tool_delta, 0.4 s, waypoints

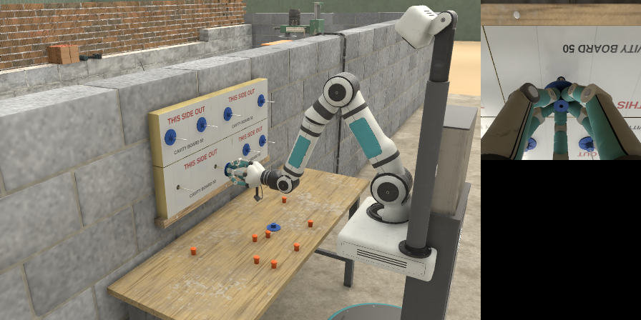R -49 643 1595, -85 0 53, -31 -81 -50, 15, tips 0 -15 146, 15 -5 146, 9 13 146, -9 12 146, -14 -5 146. Base. Camera 882, -1 35 94, 100 2 0

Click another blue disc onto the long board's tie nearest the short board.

R501500560500500500485t500519488i476510483m485478482r517477481l521507486 B500500500
